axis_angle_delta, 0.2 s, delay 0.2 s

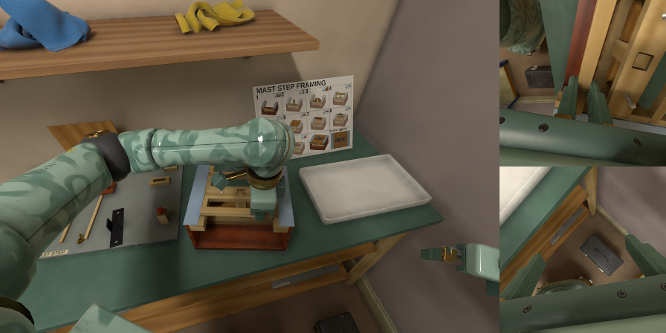R 441 -311 142, 42 1 -91, 0 -100 -1, 110. L 419 101 147, -1 3 -100, 94 33 0, 14. Base. Head 20 46. Camera 149 27 589, 65 24 -72, 34 -94 0

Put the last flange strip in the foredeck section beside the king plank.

right position: 0.0 0.0 0.0
left position: 0.0 -0.1 -0.3; rotation: -0.96 -0.30 -0.01 1.0; gripper: 0.0
base: 0.0 0.0 0.0
